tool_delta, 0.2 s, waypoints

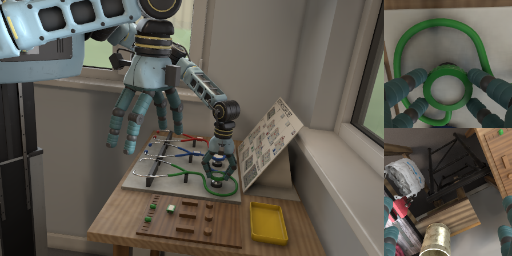R -59 188 521, 0 100 0, 55 0 84, 112, tips 19 -66 131, 19 66 131, -19 66 131, -19 -66 131. L 132 475 982, -1 100 0, -99 0 12, 41, tips 19 28 130, 19 -30 131, -19 -30 131, -19 29 131. Base. Camera 522, 3 31 95, 100 -9 0

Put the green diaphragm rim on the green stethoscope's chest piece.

R500501500 L499499501500500499509t500504500i500495500m500495500r500505500 B500500500
